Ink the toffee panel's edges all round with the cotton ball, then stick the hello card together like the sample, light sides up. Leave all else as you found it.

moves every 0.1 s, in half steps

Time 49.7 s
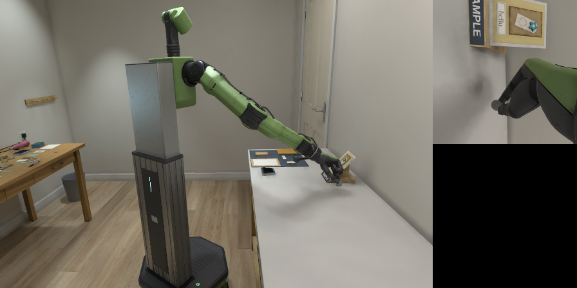C515 R634626527533572439587502550000t511533625i517549625m506545564r490542557e538551524

R533534502504492499500
R516536504
R506530503503498500500
R500516503
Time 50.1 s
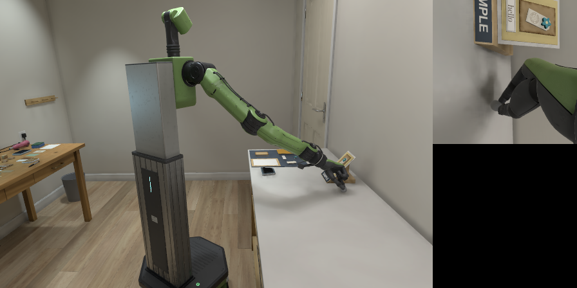C515 R638634528535573442585500552000t511533625i517549625m506545564r490542557e540558534

Rt505513497
R500500500500500500500t504506498i500499499m500499502r500499502
Rt504494499i498517502m500499507r500499505
Rt504487499i498524501m500498508r500500507
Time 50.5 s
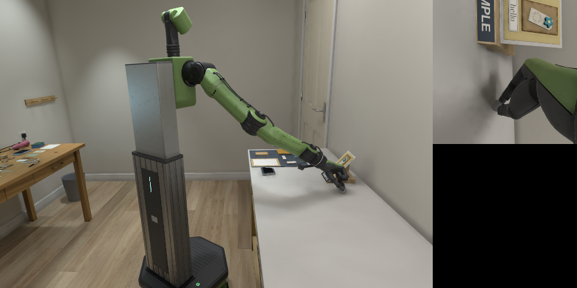C515 R638635528536574442585500553002t512531625i516552626m506544567r490541559e540559535

Rt503487499i498525500m500500507r500499506
Rt502488499i499519498r500499504
R500500500t501496500i500506499
hold
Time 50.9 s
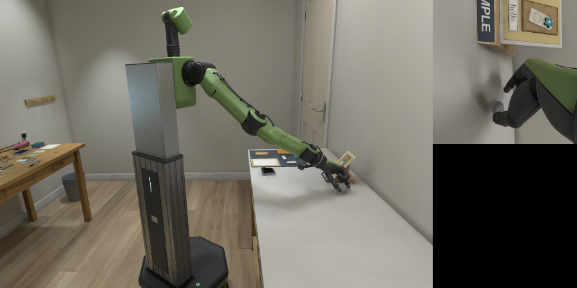C515 R638635528536574442585500553029t515517624i515578626m506544574r490540566e540559535

hold
hold
hold
R500498500
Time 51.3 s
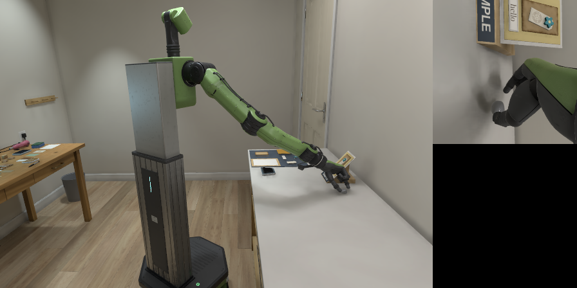C515 R638635528536574442585500553027t516518624i515576626m506544574r490540566e540559535

R500496500
R500488500
R499478501499500499500
R499464501496500499500
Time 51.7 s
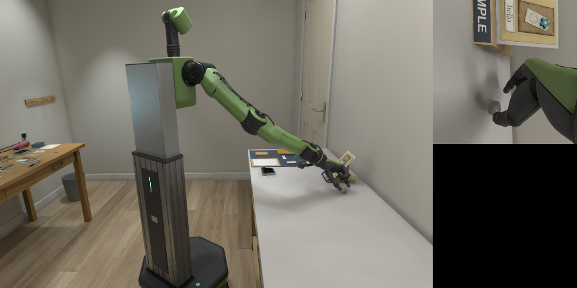C515 R638633528536573442585500553027t516518624i515576626m506544574r490540566e539557532

R500454500494500497500
R499460501
R499472501499500499500
hold
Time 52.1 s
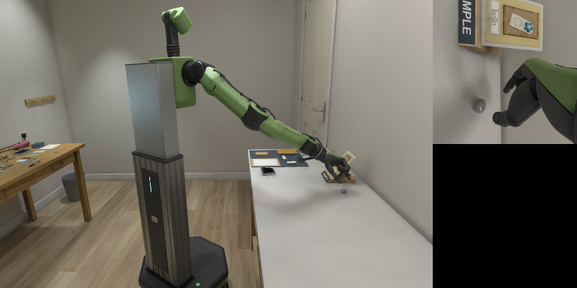C515 R638624528537571440585500553027t516518624i515576626m506544574r490540566e539551526

R500496500
hold
hold
R486498503499502501500
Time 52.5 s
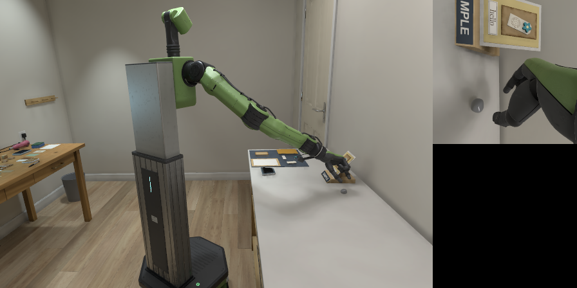C515 R638624528537571440585500553027t516518624i515576626m506544574r490540566e539551526

R469498505499506504500
R448496510499512504500
R426496516501518504500
R416496535504516504500
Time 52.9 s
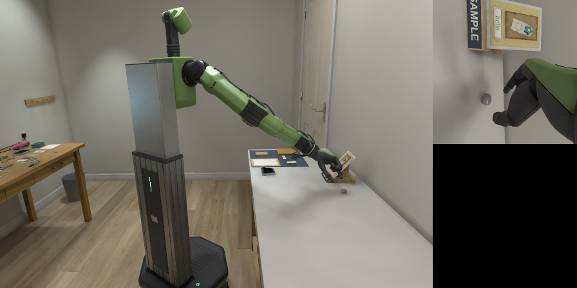C515 R627623530530572437589502545027t516518624i515576626m506544574r490540566e537545519

R419498555504510504500t500496500i500503500
R440500576506498506500t500494500i500506500
R464504592506488506500
R488506596506480506500
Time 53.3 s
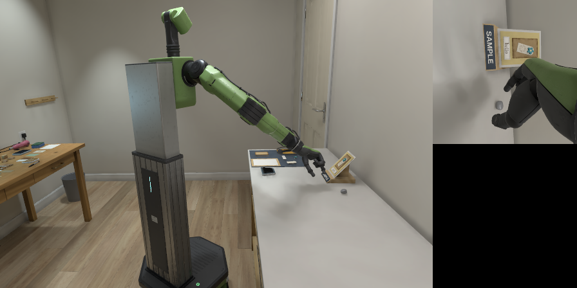C515 R614622545528575440589504546034t515513624i515581626m506544574r490540566e535545517

R504506595504474504500
R512506592503470503500
R515506589503470500500
R516504588501472499500
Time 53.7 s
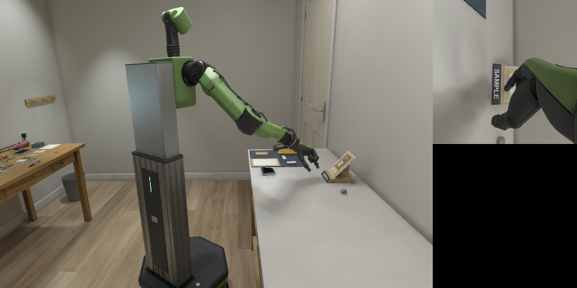C515 R616623563537577447579504561035t515512624i515582626m506544574r490540566e533556525

R518504589500472497500
R518504589499472496500
R516504591499472496500
R516506591497472494500
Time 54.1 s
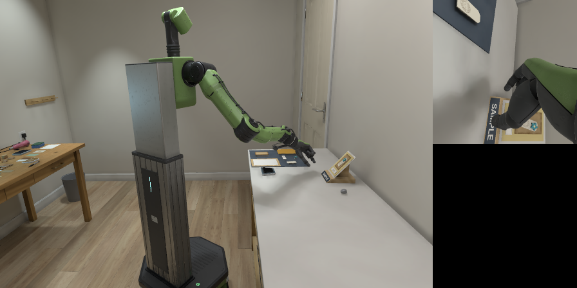C515 R620625586550575457563503578035t515512624i515582626m506544574r490540566e532567537

R516506591496472493500
R518506592494474491500
R518506592494474491500
R515506586494476491500
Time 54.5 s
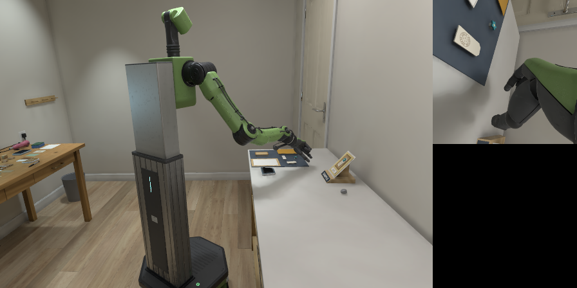C515 R624626606562570465546503589035t515512624i515582626m506544574r490540566e531575553

R514504576493480493500
R510502558494484494500
R505502537496490496500
R503502517
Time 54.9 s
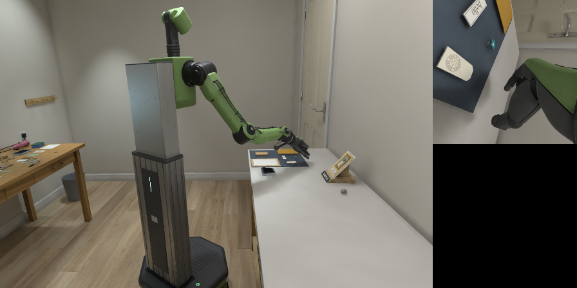C515 R627626619569566470535506593035t515512624i515582626m506544574r490540566e532577565

hold
R497500500500500500500
R497500500
hold
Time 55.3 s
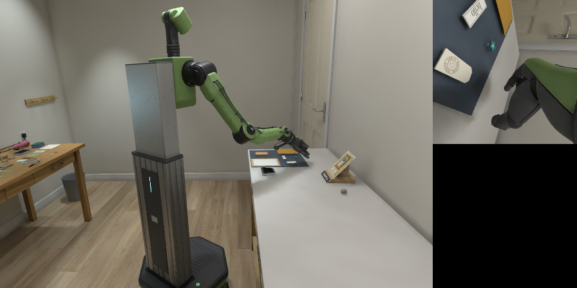C515 R627626620569566470535506594035t515512624i515582626m506544574r490540566e532577566

hold
B500500505
B500500518
R500500503 B500500536
B500500551
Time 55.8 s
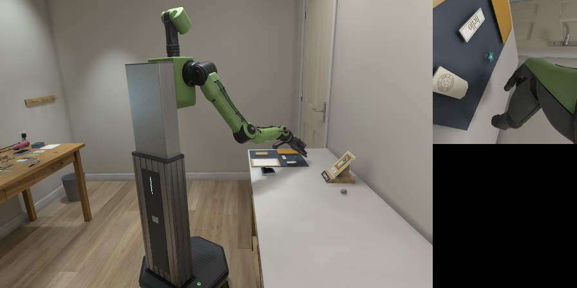C515 R625627629571566474530506595035t515512624i515582626m506544574r490540566e533577570

R500500506 B500500560
B500500561
R499498501 B500500555
R499498499 B500500543
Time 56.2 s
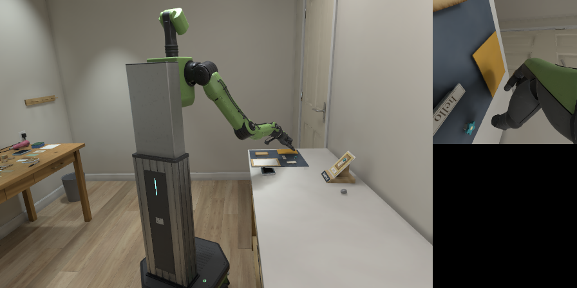C515 R615627662574566487512506599035t515512624i515582626m506544574r490540566e534577587

B500500526
R501500496
hold
R500500497
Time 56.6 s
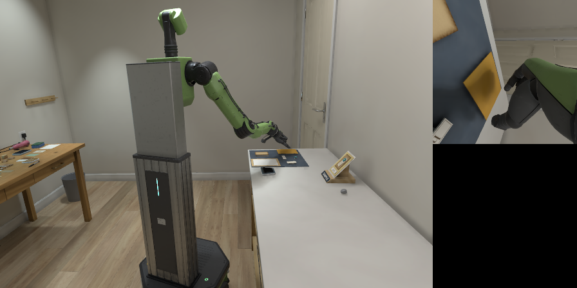C515 R611626670575566490508506600035t515512624i515582626m506544574r490540566e535577591

hold
hold
hold
R500506500506500500500i500499500
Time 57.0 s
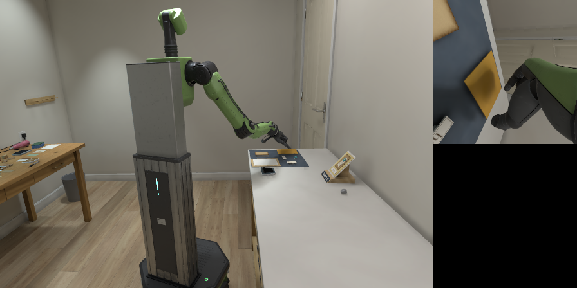C515 R611626669575566490508506600035t515512624i515582626m506544574r490540566e535577591

R499512501510500501500
R499522501517498500500
R497528503521498502500
R496530501521498504500
